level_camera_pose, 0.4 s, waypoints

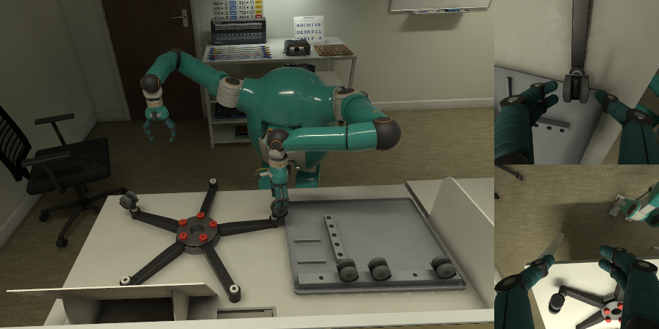R -375 680 1204, 0 100 -1, 100 0 1, 67, tips 0 -43 145, 12 41 147, -12 42 147. L 80 754 883, 0 100 -2, -20 2 98, 55, tips 0 36 146, 12 -36 147, -12 -36 147. Base. Camera 872, -2 56 83, 100 3 0
R406670551500600499600500501067t500500500i500500500m500500500 L520689471500600498480502598055t500500500i500500500m500500500 B500500500

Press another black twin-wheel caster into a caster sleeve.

R406670551500600500600500501068i500501500 L521686471500600498480502598056m500499500
